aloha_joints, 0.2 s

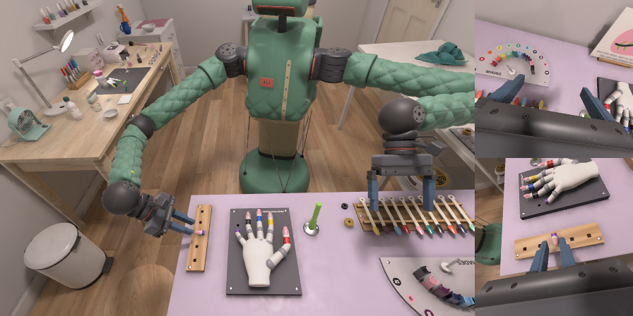R joints 71 37 -58 81 -71 87 -62, 883 -139 61, -17 66 -73, 97 24 0, 22. L joints 94 68 -80 121 -122 83 67, 774 389 192, 68 16 -72, 24 -97 1, 110. Torso joints 453. Base. Camera 1156 131 675, -67 -24 -71, -27 96 -7
[1.641, 1.182, -1.391, 2.113, -2.133, 1.446, 1.162, 1.00, 1.232, 0.641, -1.012, 1.415, -1.231, 1.518, -1.087, 0.20, 0.453, 0.000, 0.000, 0.000]

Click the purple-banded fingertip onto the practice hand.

[1.640, 1.182, -1.391, 2.112, -2.133, 1.446, 1.162, 1.00, 1.212, 0.633, -1.020, 1.423, -1.245, 1.495, -1.086, 0.20, 0.453, 0.000, 0.000, 0.000]
